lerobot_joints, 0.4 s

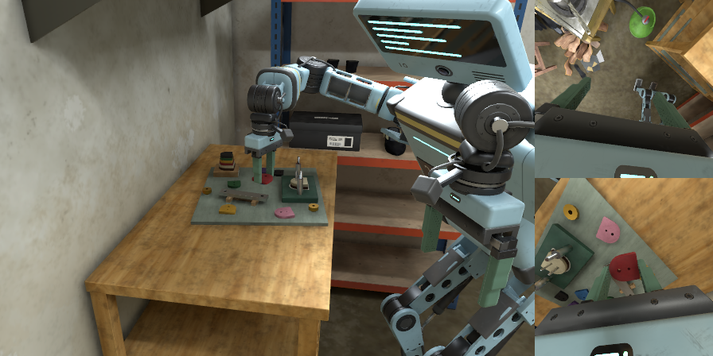R joints 143 40 -105 97 -75 86 103, 539 -208 128, 1 0 -100, 75 66 1, 47. L joints 15 116 34 106 118 -95 29, 429 418 244, 0 0 -100, 0 -100 0, 110. Torso joints 329. Base. Camera 786 801 575, -23 -89 -40, -97 25 0
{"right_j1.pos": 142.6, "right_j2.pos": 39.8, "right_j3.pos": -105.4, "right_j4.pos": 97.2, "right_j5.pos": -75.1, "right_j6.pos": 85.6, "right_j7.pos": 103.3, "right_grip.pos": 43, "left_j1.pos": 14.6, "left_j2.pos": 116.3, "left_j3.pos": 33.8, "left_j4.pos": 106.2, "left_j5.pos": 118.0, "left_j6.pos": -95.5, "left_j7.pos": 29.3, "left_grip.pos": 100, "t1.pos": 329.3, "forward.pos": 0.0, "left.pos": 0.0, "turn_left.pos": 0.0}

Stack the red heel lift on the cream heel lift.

{"right_j1.pos": 143.6, "right_j2.pos": 49.6, "right_j3.pos": -101.6, "right_j4.pos": 107.7, "right_j5.pos": -75.6, "right_j6.pos": 90.3, "right_j7.pos": 64.6, "right_grip.pos": 37, "left_j1.pos": 14.7, "left_j2.pos": 116.3, "left_j3.pos": 33.8, "left_j4.pos": 106.2, "left_j5.pos": 118.0, "left_j6.pos": -95.5, "left_j7.pos": 29.3, "left_grip.pos": 100, "t1.pos": 328.6, "forward.pos": -0.1, "left.pos": -0.1, "turn_left.pos": 0.0}
